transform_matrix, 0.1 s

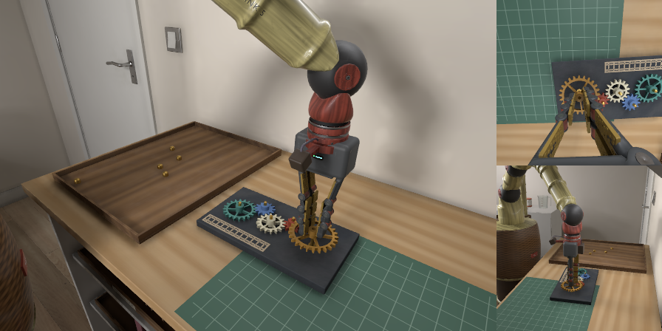R 676 -344 910, 0 0 -100, -30 95 0, 16. Camera 316 -639 1277, 51 72 -48, 82 -57 0
matrix: -0.955 -0.297 -0.004 0.676 -0.297 0.955 0.004 -0.344 0.002 0.005 -1.000 0.910; gripper: 0.016

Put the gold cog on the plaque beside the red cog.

matrix: -0.955 -0.297 -0.003 0.676 -0.297 0.955 0.005 -0.344 0.002 0.006 -1.000 0.905; gripper: 0.000
